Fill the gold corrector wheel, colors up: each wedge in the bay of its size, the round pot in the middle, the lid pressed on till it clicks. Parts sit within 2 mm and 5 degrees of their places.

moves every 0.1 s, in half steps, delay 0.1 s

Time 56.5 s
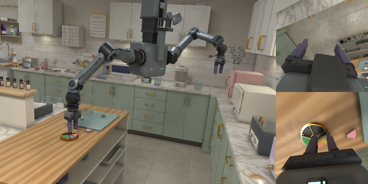C513 R406647582500600500560500580032e454521601 L681558740500600500429500429094e631474796

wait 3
R499500502503498499500
R499500502505496498500
R499502502505496498500
R499502502508494498500
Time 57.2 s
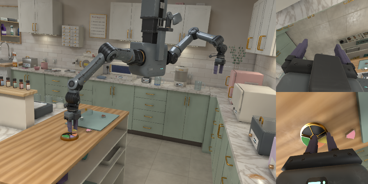C513 R405647582501600503558497582032e453522601 L681558740500600500429500429094e631474796

R499504502508494498500
R499506502505498498500
R499510502
R500510500
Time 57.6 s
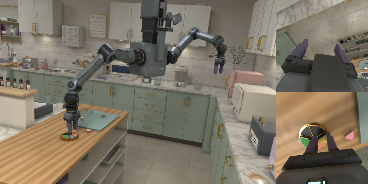C513 R405649582502600507556493583032e452523602 L681558740500600500429500429094e631474796

R501510498500498500500
R500508500
R500506500
R500506500
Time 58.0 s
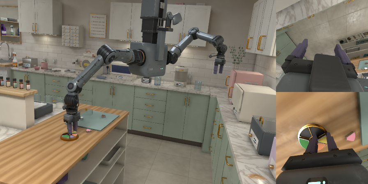C513 R405650582502600508555493583032e451525602 L681558740500600500429500429094e631474796

hold
R500506500
R501506503
hold
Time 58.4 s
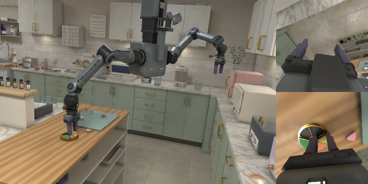C513 R405651582502600507555493583032e451525602 L681558740500600500429500429094e631474796

hold
R501500503
R501496503
R499492502
R499492502
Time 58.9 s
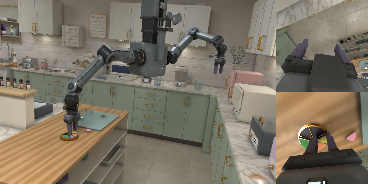C513 R405650582502600507555493583032e452524602 L681558740500600500429500429094e631474796

R500494500
hold
hold
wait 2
R500502500497502501500
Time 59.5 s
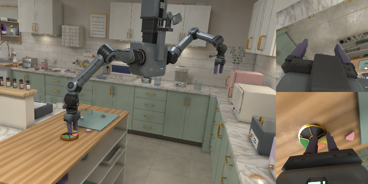C513 R405649582502600507555493583032e452524602 L681558740500600500429500429094e631474796

R500502500495502502500
R502500501495502502500
R503500499493502501500
R503502499492502502500
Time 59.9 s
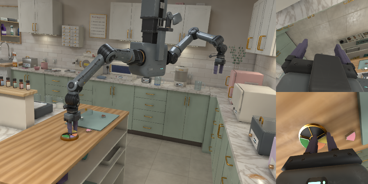C513 R406649582501600503556497582032e452523601 L681558740500600500429500429094e631474796

R500504500495502502500
R500504500497502501500
R500504500
R500506500
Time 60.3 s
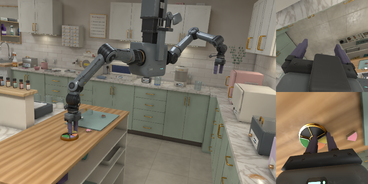C513 R406650582500600500558500582032e452523601 L681558740500600500429500429094e631474796

hold
R502504501
R502504501
R502504501
